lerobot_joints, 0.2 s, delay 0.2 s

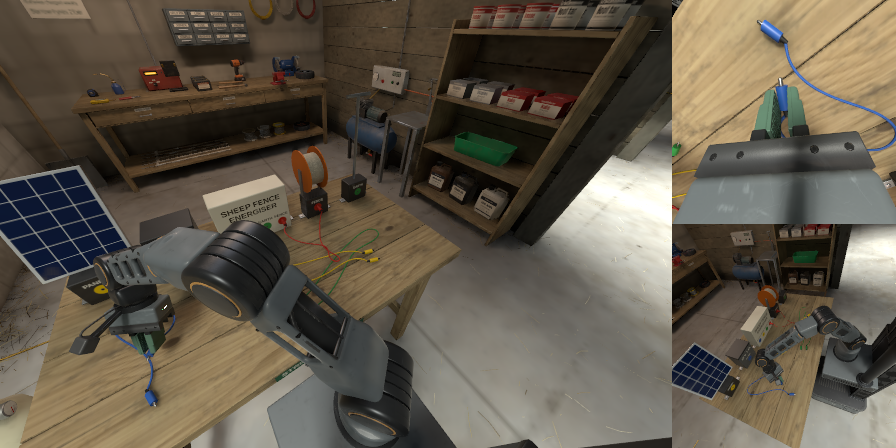R joints -38 34 84 24 75 -124, 399 356 73, -38 19 -91, 46 89 0, 12. Torso joints 386. Base. Camera 11 121 601, 63 -41 -66, -55 -84 0
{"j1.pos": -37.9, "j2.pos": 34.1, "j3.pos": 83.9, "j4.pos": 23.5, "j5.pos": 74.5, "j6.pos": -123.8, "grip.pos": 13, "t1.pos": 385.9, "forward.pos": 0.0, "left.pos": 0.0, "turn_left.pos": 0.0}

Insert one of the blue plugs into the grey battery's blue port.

{"j1.pos": -34.4, "j2.pos": 32.0, "j3.pos": 86.3, "j4.pos": 28.1, "j5.pos": 64.5, "j6.pos": -102.4, "grip.pos": 0, "t1.pos": 385.9, "forward.pos": 0.0, "left.pos": 0.0, "turn_left.pos": 0.0}
